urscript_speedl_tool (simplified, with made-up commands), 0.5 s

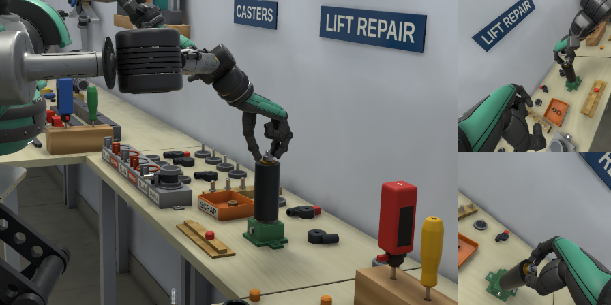R 83 349 1466, 10 99 3, 89 -10 44, 24, tips 15 28 124, 24 65 125, 7 68 126, -10 41 59, -22 39 54. L -106 242 1662, 4 99 -10, -99 5 9, 22, tips 17 -21 107, 17 -72 107, 6 -43 74, -10 -40 66, -21 -39 59. Camera 535, 0 23 97, 100 -2 0

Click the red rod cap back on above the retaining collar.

right: speedl(in_tool([-0.001, 0.006, -0.051, 0.00, 0.00, 0.00]), a=5)
right: rq_move(171)
right: set_thumb([0.000, 0.000, 0.000])
right: set_index([0.000, 0.000, 0.000])
right: set_middle([0.000, -0.003, 0.000])
right: set_ring([0.000, 0.000, 0.005])
right: set_little([0.001, -0.002, 0.006])
left: speedl(in_tool([0.000, 0.000, 0.000, 0.00, 0.00, 0.00]), a=5)
left: rq_move(197)
left: set_thumb([0.000, 0.000, 0.000])
left: set_index([0.000, 0.000, 0.000])
left: set_middle([0.000, 0.000, 0.000])
left: set_ring([0.000, 0.000, 0.000])
left: set_little([0.000, 0.000, 0.000])
